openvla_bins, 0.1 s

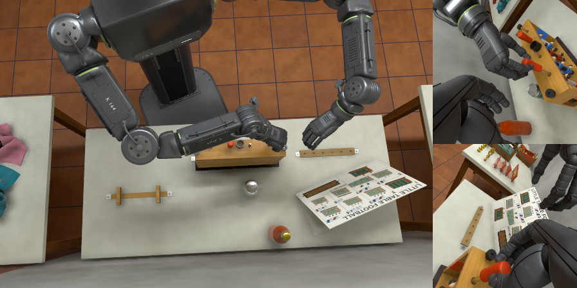R 184 -17 1043, 0 22 98, 98 20 -4, 14, tips 13 24 105, 18 50 105, 3 50 105, -11 44 102, -23 46 92. L 305 -22 977, 13 50 85, 93 -37 7, 50, tips 13 -8 105, 18 -70 105, 3 -71 105, -11 -71 102, -23 -73 92. Base. Camera 1946, 0 -21 -98

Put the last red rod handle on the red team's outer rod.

128 128 130 124 124 129 0 128 128 128 128 128 128 128 128 128 128 128 128 128 128 128 128 128 128 128 128 128 159 128 128 128 128 128 128 128 128 128 128 128 128 128 128 128 128 128 128
